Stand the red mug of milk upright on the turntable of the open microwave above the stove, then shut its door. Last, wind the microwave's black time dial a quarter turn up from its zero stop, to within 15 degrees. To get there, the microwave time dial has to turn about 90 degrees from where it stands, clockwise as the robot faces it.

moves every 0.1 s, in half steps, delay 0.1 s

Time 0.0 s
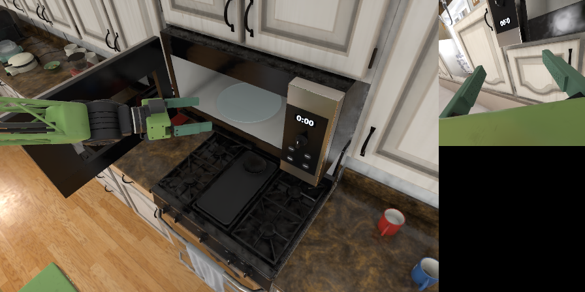C546 R482618394592521532467503594104e359545299

hold
B502500496
B507500485
B513500470
B519500455
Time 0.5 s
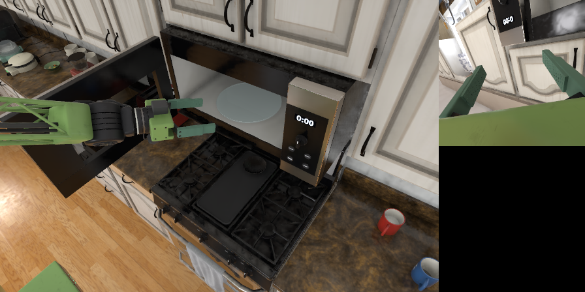C546 R486618392593521529470503595104e360545300

B524501443
B528502435
B530504430
B531506429
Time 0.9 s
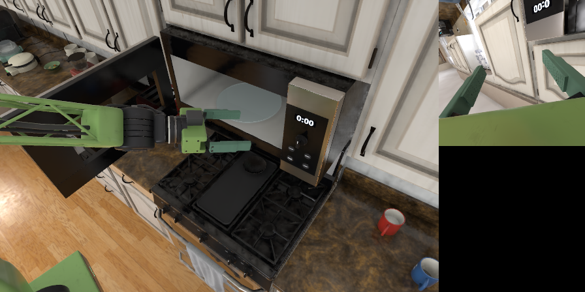C546 R510618374597521512487503599104e369545305

B529506431
B526507437
B522508445
B517507457
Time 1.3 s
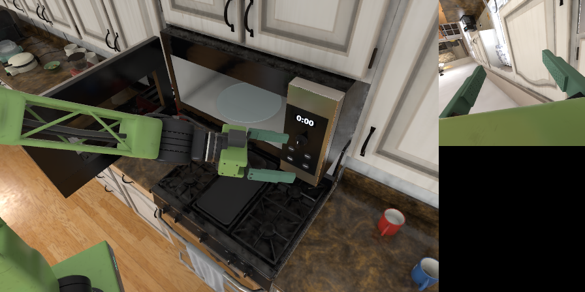C546 R532619350598521493507503600104e380545311

B511505471
B505503486
hold
hold
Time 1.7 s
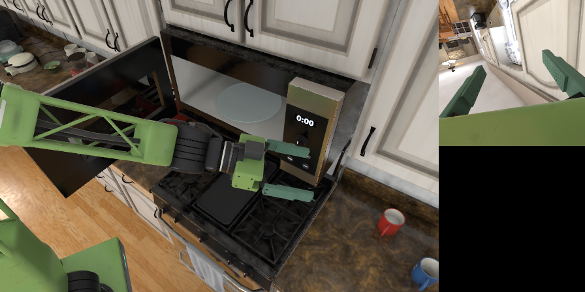C546 R538618341597521485515503599104e385545314

hold
hold
hold
hold
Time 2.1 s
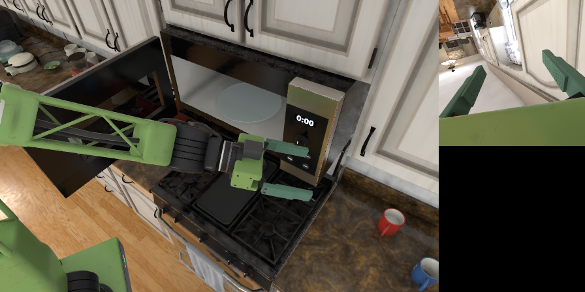C546 R537618341597521485514503599104e384545314

R506510501504500503500
R513522504507502505500
R527542509513504508500
R537558510520506514500
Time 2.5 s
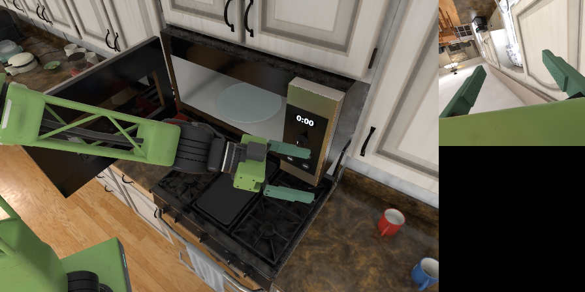C546 R539622342596524485515499599104e386545315

R544574514526508517500
R548584516529508519500
R550586519529508519500
R550584519529510517500
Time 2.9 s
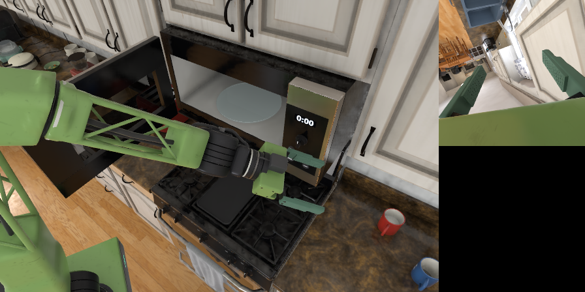C546 R549638345591539486522482596104e401546320

R545584520531512518500
R547584522531512518500
R545582522532512516500
R545580524532514516500
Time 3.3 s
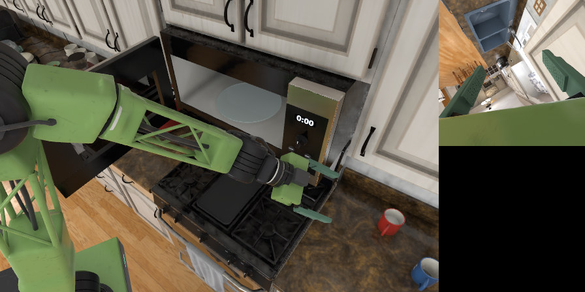C546 R560657350584554489534465587104e419550326

R542578526530514515500
R544578528530514515500
R544576528530514513500
R546574528530516513500
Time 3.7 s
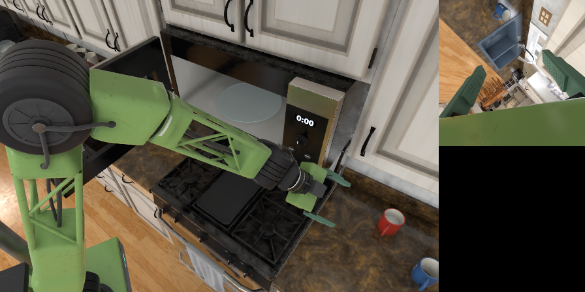C546 R569674356576565494548451573104e436556331

R544574528532516514500
R546572528532516512500
R546570528530516511500
R547570533530516511500
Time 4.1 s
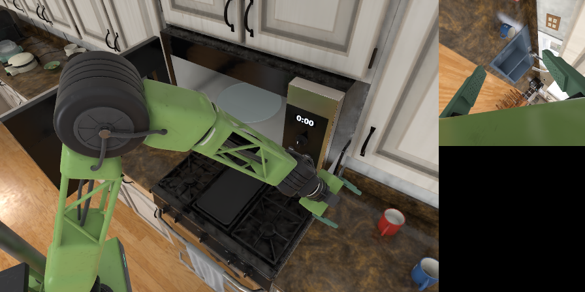C546 R579690362569573501561441553104e453564336

R547570533530518511500
R549568531530518511500
R551564531531518509500
R551564531531518509500
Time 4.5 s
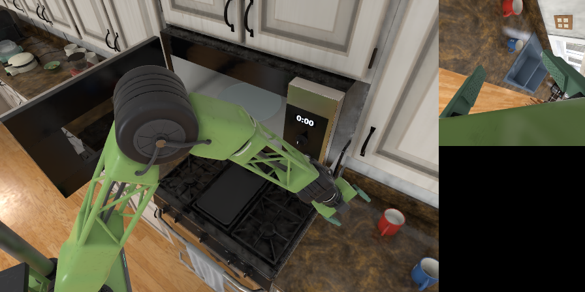C546 R590705369563577510572438529104e470573339

R551564531531518509500
R553564532531518509500
R552564529531518509500
R552564529529518511500
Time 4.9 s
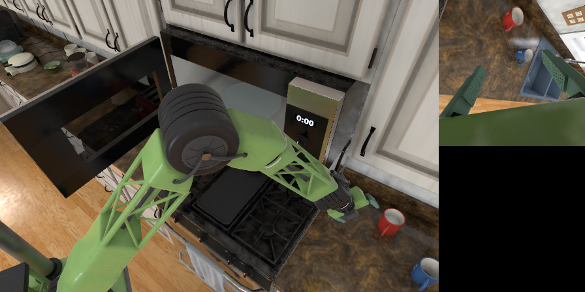C546 R601720376559579519580440504104e485585342

R554562530529520511500
R556562530530520511500
R556562528531518509500
R557562524531518509500
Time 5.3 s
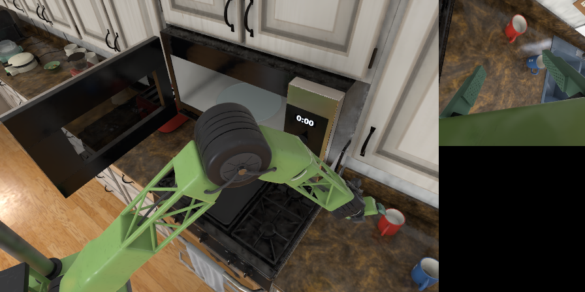C546 R612734383555578528583449479104e499598344

R559562524531520509500
R559562524531520507500
R559560522531518507500
R559560521529518507500
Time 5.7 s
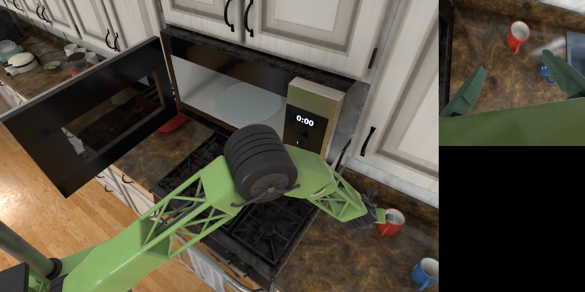C546 R625748388555575538582463456104e513614345

R560560519529520507500
R558560516531520507500
R557560512532518506500
R554560507532518506500
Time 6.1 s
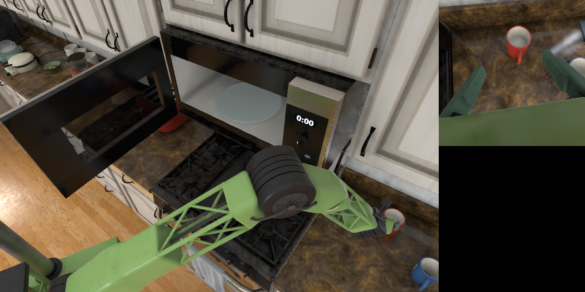C546 R637762393556569546576480438104e524631346

R542554503527518507500
R529546499523514506500
R515530496515510505500
R509518495510506502500
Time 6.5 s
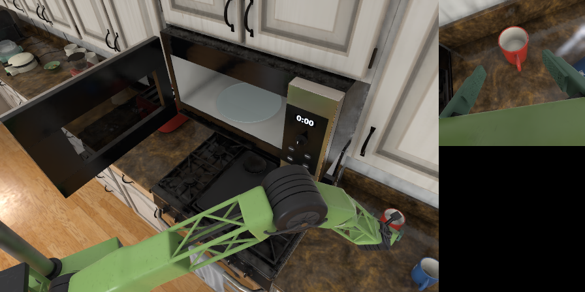C546 R645773393558563552569497427104e533646344

R503508496504504501500
hold
R500498500500500500500
hold
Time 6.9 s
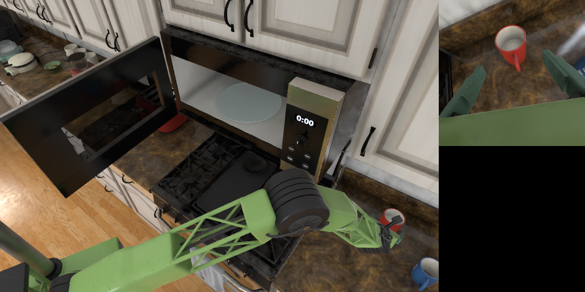C546 R646775393559562552567500425104e534649344

R500500500
R505506505502500498500
R512514510505500495500
R525526521508500491500
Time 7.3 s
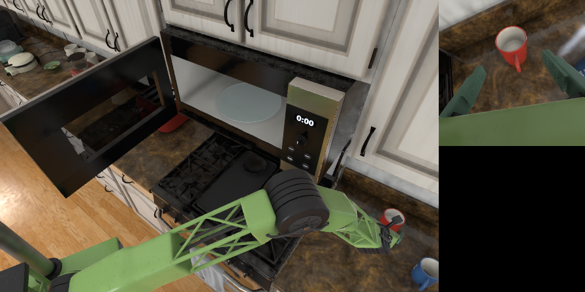C546 R647775393559560553567500426104e534650344

R534536528510500488500
R541546535513500486500
R544550538513500484500
R544544538513500484500
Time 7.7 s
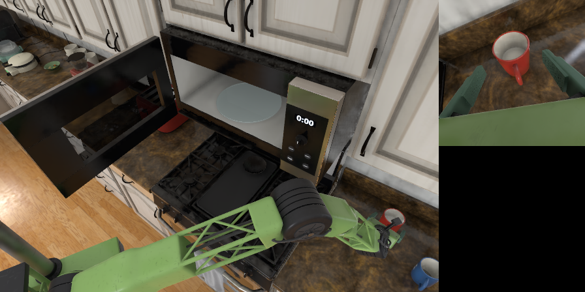C546 R654784400564551558567500426104e539662346

R541538535513500486500
R535532531510500490500
R530526526507500493500
R523516518505500495500
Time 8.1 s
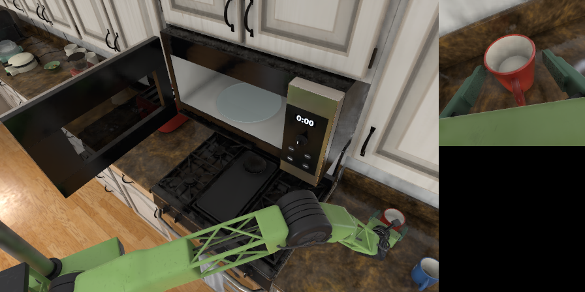C546 R663792407568540562567500426104e543680350

R516510513
R507506507
R502500502500500498500
R500498500
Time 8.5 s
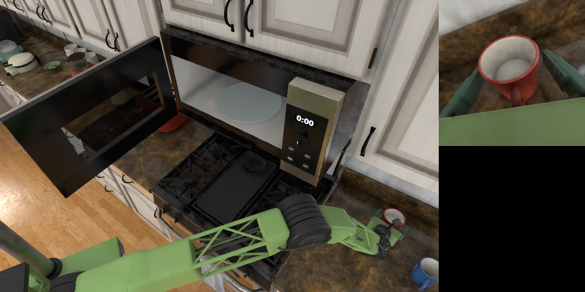C546 R666794410568538562567500426104e544687352

R500500500500500500461
hold
hold
hold
